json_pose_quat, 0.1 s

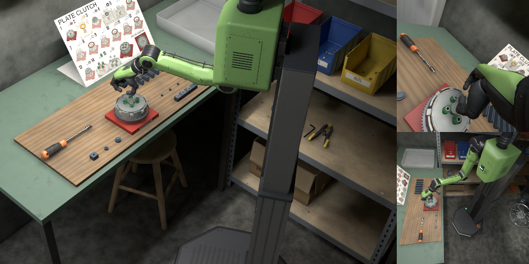R 503 -220 981, 1 0 -100, 98 -19 1, 8, tips 17 31 106, 18 63 107, 6 43 74, -10 40 66. Base. Camera -66 1304 2317, 13 -71 -69, -98 -21 4
{"arm": {"position": [0.503, -0.220, 0.981], "rotation": [0.004, 0.772, 0.636, 0.002], "gripper": 0.008, "thumb": [0.017, 0.031, 0.106], "index": [0.018, 0.063, 0.107], "middle": [0.006, 0.043, 0.074], "ring": [-0.010, 0.040, 0.066]}, "base": [0.000, 0.000, 0.000]}

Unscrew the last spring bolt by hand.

{"arm": {"position": [0.503, -0.216, 0.970], "rotation": [0.003, 0.766, 0.643, 0.002], "middle": [0.006, 0.044, 0.074], "ring": [-0.010, 0.040, 0.065]}}
